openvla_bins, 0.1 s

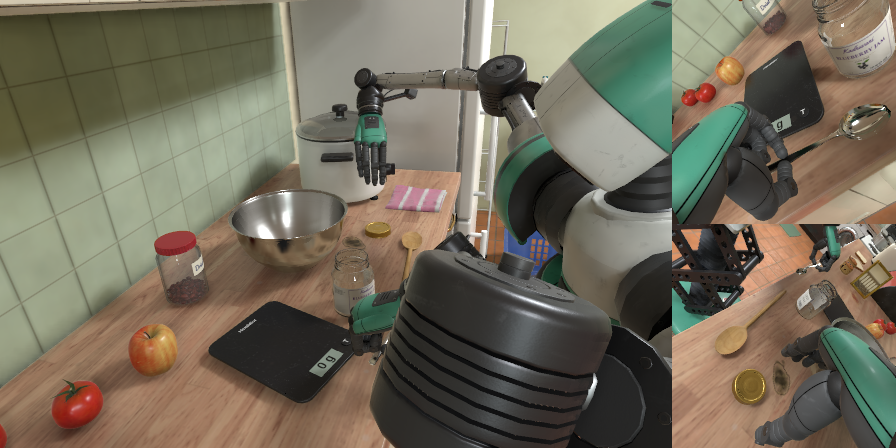R 105 -127 1105, 7 89 44, -5 45 -89, 87, tips 15 -5 124, 21 96 127, 4 98 126, -13 98 122, -28 98 106. L 62 197 684, 0 89 45, 92 18 -36, 0, tips 17 -35 106, 19 -53 107, 6 -44 67, -10 -41 60, -22 -41 55. Camera 525, -6 -90 -44

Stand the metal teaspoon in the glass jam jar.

128 128 128 128 128 128 231 128 128 128 128 128 128 128 128 128 128 128 128 128 128 128 126 115 127 125 130 136 0 128 128 128 128 128 128 128 128 128 128 128 128 128 128 128
